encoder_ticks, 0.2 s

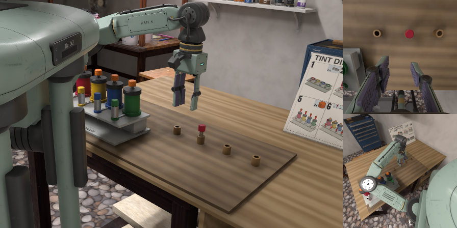R joints 0 116 69 102 -121 -104 -76, 452 -367 154, 0 1 -100, -57 -82 0, 42. Torso joints 598. Base. Camera -534 -393 498, 93 6 -36, 9 -99 6
2050,3364,2829,3205,676,867,1186,42,598,0,0,2048

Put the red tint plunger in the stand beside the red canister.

2107,3340,2886,3154,731,890,1209,42,598,0,0,2048
